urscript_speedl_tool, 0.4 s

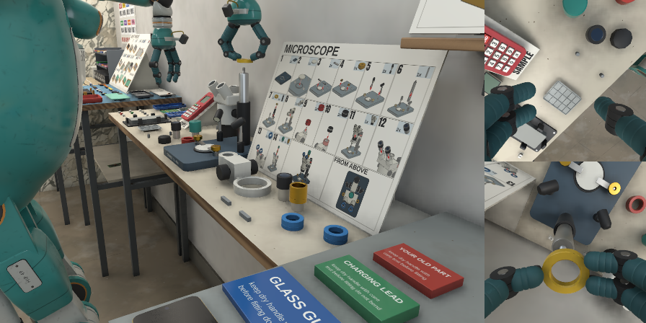R 6 66 1029, 0 100 -2, -86 1 51, 33, tips 0 -27 130, 12 23 131, -12 25 131. L -239 131 1231, 0 100 -1, -41 -1 -91, 54, tips 0 36 146, 12 -35 146, -12 -35 147. Base. Camera 305, 0 31 95, 100 0 0

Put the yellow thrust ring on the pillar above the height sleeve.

speedl(in_tool([0.011, -0.002, 0.019, 0.01, 0.01, 0.00]), a=5) # right
rq_move(218) # right
set_thumb([0.000, 0.000, 0.000]) # right
set_index([0.000, 0.000, 0.000]) # right
set_middle([0.000, 0.000, 0.000]) # right
speedl(in_tool([0.000, 0.000, 0.000, 0.00, 0.00, 0.00]), a=5) # left
rq_move(146) # left
set_thumb([0.000, 0.000, 0.000]) # left
set_index([0.000, 0.000, 0.000]) # left
set_middle([0.000, 0.000, 0.000]) # left
set_base([0.000, 0.000, 0.000])
